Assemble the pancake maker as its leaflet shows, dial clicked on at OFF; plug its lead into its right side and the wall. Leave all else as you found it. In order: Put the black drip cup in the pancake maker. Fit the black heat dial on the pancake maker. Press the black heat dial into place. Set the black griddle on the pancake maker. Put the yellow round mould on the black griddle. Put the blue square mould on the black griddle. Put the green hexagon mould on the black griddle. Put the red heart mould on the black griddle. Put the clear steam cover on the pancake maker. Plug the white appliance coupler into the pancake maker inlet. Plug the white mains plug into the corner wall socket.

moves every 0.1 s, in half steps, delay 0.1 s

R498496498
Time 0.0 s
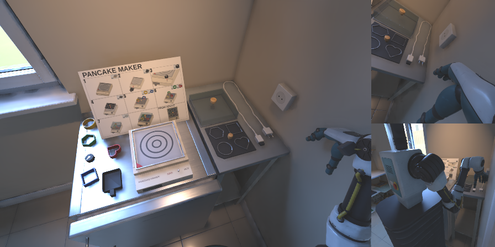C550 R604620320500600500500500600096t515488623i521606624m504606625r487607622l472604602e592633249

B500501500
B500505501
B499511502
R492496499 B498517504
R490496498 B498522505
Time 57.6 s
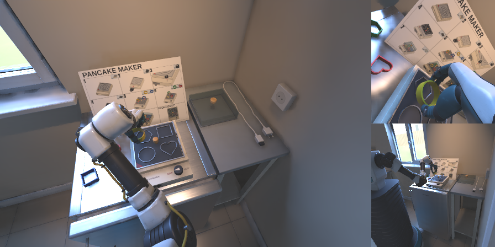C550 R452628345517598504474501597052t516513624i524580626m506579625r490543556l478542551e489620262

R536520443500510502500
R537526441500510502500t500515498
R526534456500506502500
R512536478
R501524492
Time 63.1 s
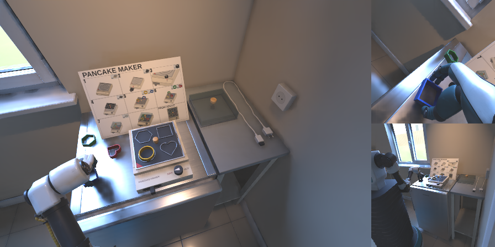C550 R405659316500600500445500584055t515512624i524582626m506582625r490540566l479539559e453638231

Rt500504500i500495500m500495500
Rt500499500i500495500m500499500
Rt500501500i500499500m500499500
Rt501507499i500498499m500497499r500500499l500500499
Rt501514498i499496499m500494498r500500497l500500497
Rt501516498i499494499m500493498
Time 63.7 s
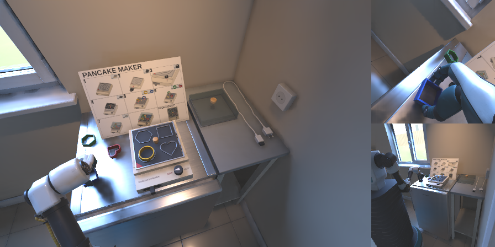C550 R405659316500600500445500584050t515514624i524578625m506578625r490540566l479539559e453638231

R498490498t501514498i499493499r500500497l501500497
R500480498t501515498i499492499m500492498r500500497
R510462504r500500497l501501498
R522450512500502500500r500500497l500500498
R548444527500506500500
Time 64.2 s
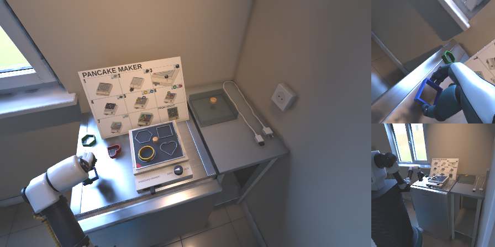C550 R406654317500600500445500584048t515515624i523578625m506578625r490540561l479540555e453638232

R570446541500508500500t500515498i500492499m500492499r500501497l500500498
R584448551500508500500
R588450556500510500500
R589452560500510500500r499501499l500501499
R589456560500510500500
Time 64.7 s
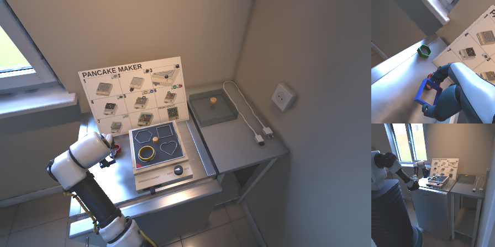C550 R425642330500600500452500587048t515515624i524578625m506578625r490541557l479540552e472633248

R591458561500510500500
R591462561500512498500r500501499l500501499
R593466561502512498500
R593472561502512500500
R597480558500510502500
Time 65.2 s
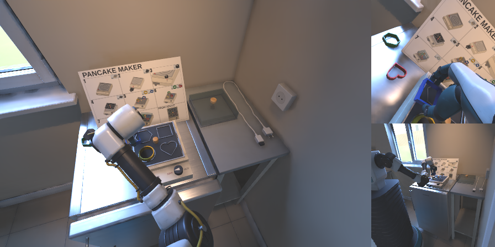C550 R449633346501600500460500592048t515515624i524578625m506578625r490542556l478542551e498617262

R600488556499510506500
R596500554501510504500
R583514547502512500500
R556528530
R528534515501504496500
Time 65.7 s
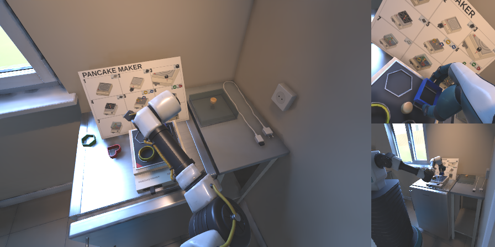C550 R473635361498600499469500595048t515515624i524578625m506578625r490542556l478542551e514601265

R510524504
hold
R498496498502502498500
R499496496
hold
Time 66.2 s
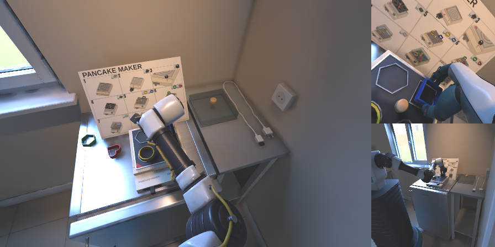C550 R475638362500600500470500595048t515515624i524578625m506578625r490542556l478542551e513603265

hold
R499500496500500498500
R499502496503500494500
R499508496
R499512496
R498514498
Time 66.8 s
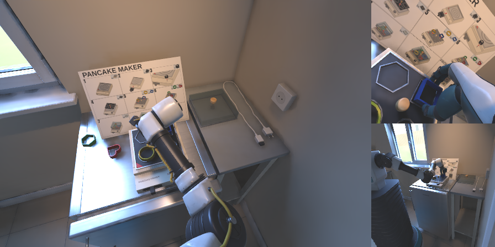C550 R475639361503600501470499596048t515515624i524578625m506578625r490542556l478542551e512604264

R498510498
R498504498
hold
hold
Rt501511499i499494500m500494499r500501500
R500496498t500504500i500498500m500498500
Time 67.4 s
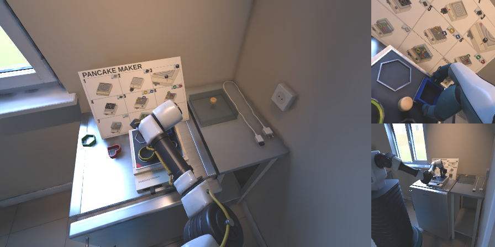C550 R475642361503600501470499596049t515515624i524578625m506578625r490542556l478542551e511606263

R500494498t500499500i500501500m500501500r500499500
R498492498t500497500i500503500m500503500r500499500
R498482498t500495500i500505500m500505500
R496472497t500495500i500506500m500506500r500500503l500498504
R487464496500502500500t500497500i500504500m500504500r500499504l500499503
R470460495r500499507l501498506
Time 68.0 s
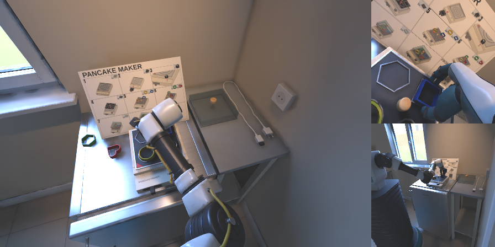C550 R474639361503600501471500596061t514509624i524584625m506584626r490541558l478540553e512604264

R441470492500506500500
R415482489500508500500r500500504l500500503
R397494488500508500500t501501500l500500502
R393500487498510500500r500500502l500500502
R391506487498510500500
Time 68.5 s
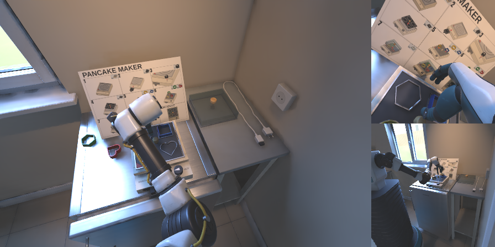C550 R459634359502600501475499597062t515508624i524585625m506585626r490541565l478539558e496613266

R391508485500510500500
R393510483500510500500
R394510479500510500500
R392510479500510500500
R392512479502510500500
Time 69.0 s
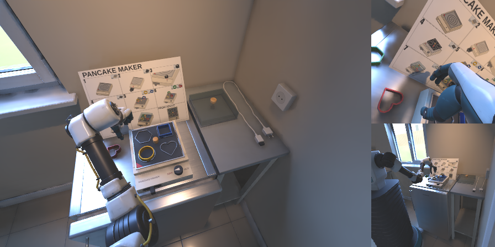C550 R431637356502600500484501599061t515509624i524585625m506585626r490540566l478539560e463621265

R394512481502510500500
R394514481502510500500
R395518488502512500500
R397526494504512499500
R414534513502514500500
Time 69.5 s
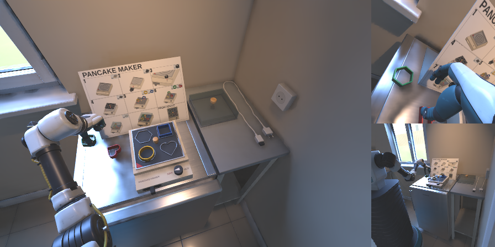C550 R401642352502600501495500600061t515509624i524585625m506585626r490540566l478539560e433617258

R434540529500514502500
R459534537499512504500
R478526533499510504500
R495512517
R501502504
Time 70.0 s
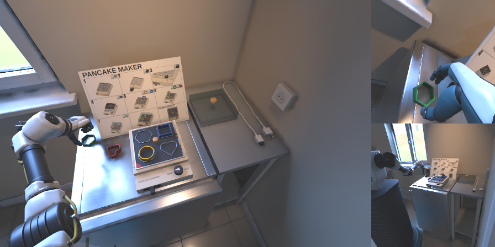C550 R388651358501600500505500600061t515509624i524585625m506585626r490540566l478539560e426606263

hold
hold
hold
hold
R502510498t500496500i500504500m500504500
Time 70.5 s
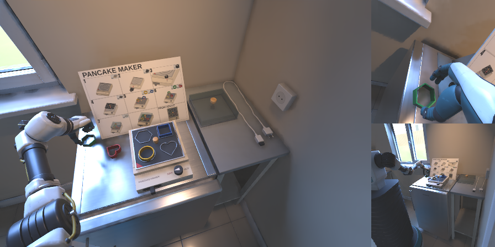C550 R388652359500600500506500600061t515509624i524585625m506585626r490540566l478539560e425605264

R502522498
R503530496
R501526496
R501516496t500499500
R500504498
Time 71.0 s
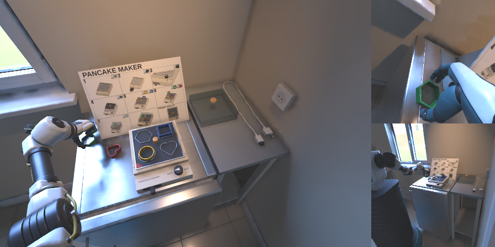C550 R388658359500600500506500600069t515505624i524589625m506589626r490540566l478539560e426605264

hold
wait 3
Rt500506500i500495500m500495500
hold
Rt500506500i500495500m500495500
Rt500505500i500495500m500495500
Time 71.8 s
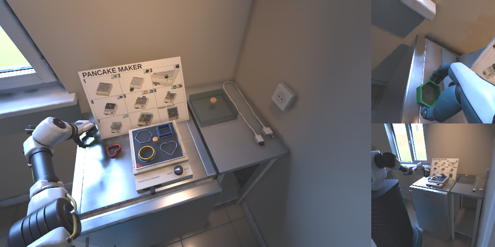C550 R388659360500600500506500600059t515510624i524584625m506584626r490540566l478539560e426605264

Rt500504500i500495500m500495500
Rt500504500i500495500m500494500
Rt500499500i499500500m500499500
Rt500506500i499498500m500498499r500500499
Rt501512499i499496499m500496498r500500497l501500497
Rt501516498i500493499m500494498
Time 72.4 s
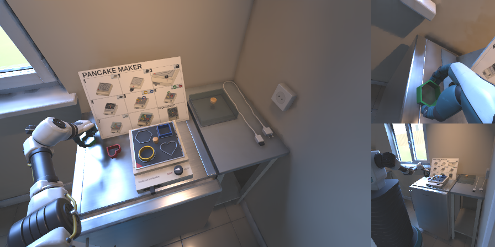C550 R388659360500600500506500600053t515512624i523580626m506580625r490540565l478539559e426605264

Rr500500497
R501488496t500515498i500492499m500492499r500500497l501500498
R501478496l501500498
R502462490500504498500r500500497l500500498
R507450481503508496500t501514498l500500498
